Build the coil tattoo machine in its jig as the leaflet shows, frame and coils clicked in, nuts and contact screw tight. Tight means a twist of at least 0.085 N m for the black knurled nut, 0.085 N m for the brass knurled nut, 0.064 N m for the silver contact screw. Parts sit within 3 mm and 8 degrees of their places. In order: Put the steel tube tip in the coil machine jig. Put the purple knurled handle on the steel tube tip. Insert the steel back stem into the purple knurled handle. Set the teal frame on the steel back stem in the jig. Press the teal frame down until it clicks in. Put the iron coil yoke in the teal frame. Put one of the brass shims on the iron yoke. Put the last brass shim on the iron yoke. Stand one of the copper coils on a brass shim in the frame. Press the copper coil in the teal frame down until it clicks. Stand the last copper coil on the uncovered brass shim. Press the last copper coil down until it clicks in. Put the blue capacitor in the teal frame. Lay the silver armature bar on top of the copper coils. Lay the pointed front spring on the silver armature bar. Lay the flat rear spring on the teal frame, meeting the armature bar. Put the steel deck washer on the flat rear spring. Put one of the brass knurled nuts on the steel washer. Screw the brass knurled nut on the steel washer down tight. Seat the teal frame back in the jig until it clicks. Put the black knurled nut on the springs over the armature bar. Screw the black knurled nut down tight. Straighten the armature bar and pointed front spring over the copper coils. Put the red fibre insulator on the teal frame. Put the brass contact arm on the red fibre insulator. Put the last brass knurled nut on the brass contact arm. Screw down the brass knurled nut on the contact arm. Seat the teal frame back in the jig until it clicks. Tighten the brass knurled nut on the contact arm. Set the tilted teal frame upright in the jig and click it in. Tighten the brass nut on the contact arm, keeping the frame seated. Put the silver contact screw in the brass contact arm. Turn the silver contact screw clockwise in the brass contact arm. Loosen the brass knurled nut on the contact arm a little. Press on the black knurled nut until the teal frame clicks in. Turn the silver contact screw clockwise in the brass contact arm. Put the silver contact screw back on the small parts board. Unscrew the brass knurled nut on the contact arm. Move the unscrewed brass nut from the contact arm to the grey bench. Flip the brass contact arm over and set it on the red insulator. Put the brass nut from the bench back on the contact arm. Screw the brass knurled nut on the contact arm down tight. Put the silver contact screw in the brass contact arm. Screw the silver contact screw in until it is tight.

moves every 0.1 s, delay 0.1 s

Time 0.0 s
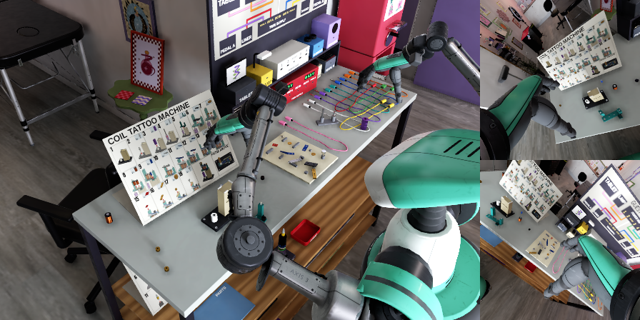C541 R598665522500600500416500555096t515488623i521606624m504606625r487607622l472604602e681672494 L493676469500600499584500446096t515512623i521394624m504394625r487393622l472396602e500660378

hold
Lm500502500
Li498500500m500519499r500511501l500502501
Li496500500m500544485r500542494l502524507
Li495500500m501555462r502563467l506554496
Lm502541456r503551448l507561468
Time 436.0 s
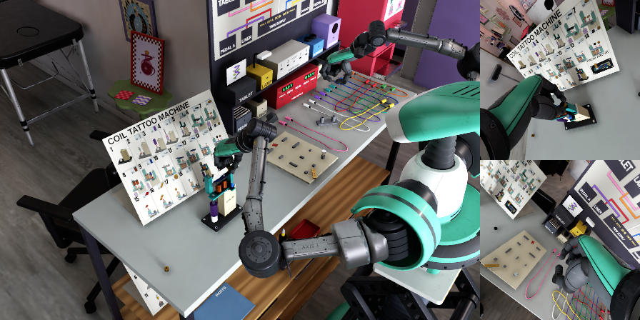C541 R576687573500600499414500550005t518533606i518562608m507543574r490540566l479539560e681656554 L489716496497600501586503449000t509464626i523444626m507456575r490459567l479460560e510700404

Lt495498499i503500500
Lt494500499i505497499
Lt496502499i504496500
Lt502505500i499494500
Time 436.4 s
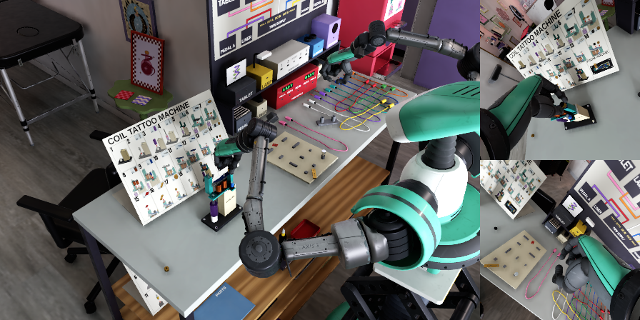C541 R577687573500600499414500550005t518533606i518562608m507543574r490540566l479539560e681656554 L489716497497600501586503449000t503463625i527444626m507456575r490459567l479460560e510700404

Lt508507500i492493500
Lt512506500i489494500
Lt510502500i491498500
Lt506497499i495503499
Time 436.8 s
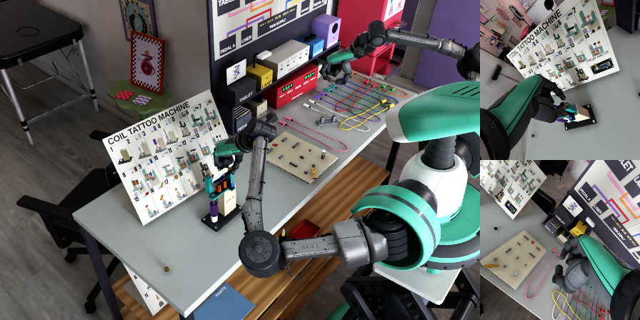C541 R576687573500600499414500550005t518533606i518562608m507543574r490540566l479539560e681656554 L489716497497600501586503449008t512469625i519436626m507456575r490459567l479460560e510700404

Lt502491499i499509499
Lt501489498i501511498
Lt498491498i501509498
Lt498491498i502508498
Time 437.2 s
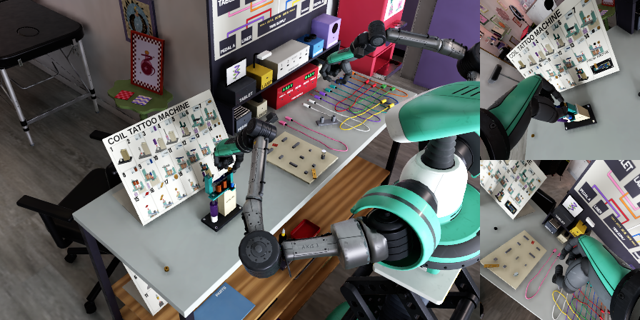C541 R576687573500600499414500550005t518533606i518562608m507543574r490540566l479539560e681656554 L489716497497600501586503449002t516466625i516441626m507456575r490459567l479460560e510700404

hold
Lt498490498i503509498
Lt497489497i503509497
Li504510497
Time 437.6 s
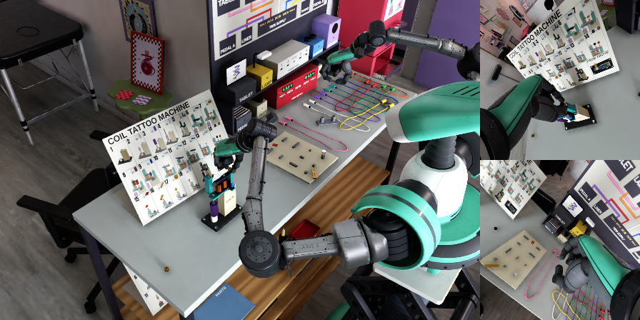C541 R576687573500600499414500550005t518533606i518562608m507543574r490540566l479539560e681656554 L489716497497600501586503449002t514465625i517441626m507456575r490459567l479460560e510700404

Lt497488498
Li502510498
Lt498488498i501509498
Lt493496499i503500500
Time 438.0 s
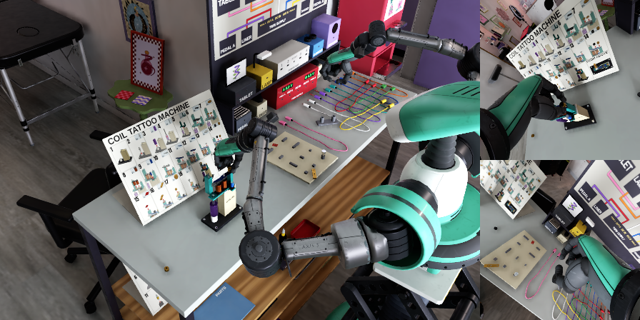C541 R577687573499600499414500550005t518533606i518562608m507543574r490540566l479539560e681656554 L490716497497600501586503449000t511464626i522444626m507456575r490459567l479460560e510700404

Lt492499499i505497500
Lt492500499i504495500
Lt499503499i501494500
Lt506506500i495493500
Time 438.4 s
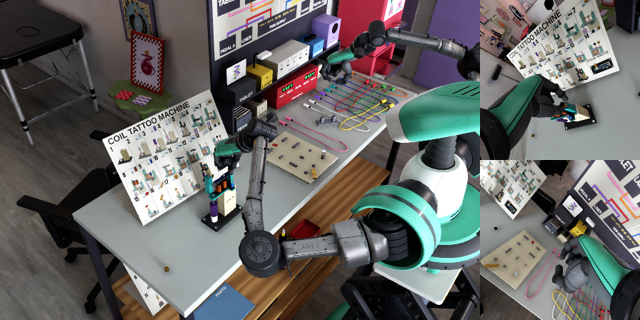C541 R576687573500600499414500550005t518533606i518562608m507543574r490540566l479539560e681656554 L489716497497600501586503449000t503463625i527444626m507456575r490459567l479460560e510700404

Lt512507500i490494500
Lt512505500i489496500
Lt507500499i493501500
Lt503493498i498507499
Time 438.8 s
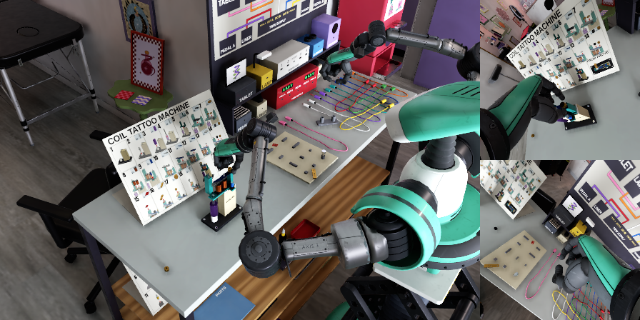C541 R576687573500600499414500550005t518533606i518562608m507543574r490540566l479539560e681656554 L489716497497600501586503449009t513469625i518436626m507456575r490459567l479460560e510700404

Lt501489498i501511498
Lt499490498i502511498
Lt498491498
Lt498491498
